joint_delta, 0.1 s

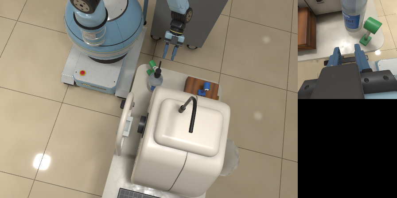R joints -82 27 10 131 -70 57 149, 316 465 100, 74 -3 -67, 1 -100 5, 34. Camera 997 399 1355, -32 2 -95, -23 97 9

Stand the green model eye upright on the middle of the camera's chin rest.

R469501497567458502607500
